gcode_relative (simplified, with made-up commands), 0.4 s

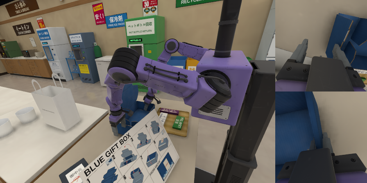R 529 -126 27, 34 2 -94, 7 -100 0, 13. L 508 250 103, 0 0 -100, 7 -100 0, 72. Base. Camera 59 687 637, 50 -75 -43, -85 -52 -9

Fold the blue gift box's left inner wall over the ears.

T1 G91 G1 X0.0 Y0.0 Z0.0 A0.0 B0.0 C0.0 S9.3
T2 G91 G1 X4.8 Y-56.8 Z11.3 A0.0 B0.0 C0.0 S72.1
